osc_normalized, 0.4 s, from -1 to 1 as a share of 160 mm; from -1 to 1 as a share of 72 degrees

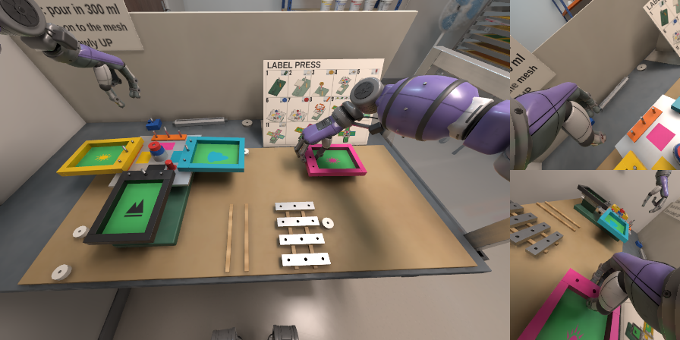R 562 -203 65, 0 -2 -100, 2 100 -2, 24, tips 15 28 124, 24 67 125, 6 68 124, -10 42 56. L 660 338 230, 0 0 -100, -96 26 0, 38, tips 15 -20 125, 24 -74 125, 6 -74 126, -10 -41 66. Base. Head -3 50. Camera 176 -4 465, 65 -3 -76, -4 -100 0

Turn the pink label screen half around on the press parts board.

[-0.168, 0.228, -0.011, -0.001, -0.001, 0.415, 0.80, 0.000, 0.000, 0.000, 0.000, 0.000, 0.000, 0.000, 0.000, 0.000, 0.000, 0.000, 0.000, 0.000, 0.000, 0.000, 0.000, 0.000, 0.000, 0.20, 0.000, 0.000, 0.000, 0.000, 0.000, 0.000, 0.000, 0.000, 0.000, 0.000, 0.000, 0.000, 0.000, 0.000, 0.000, 0.000, 0.000]
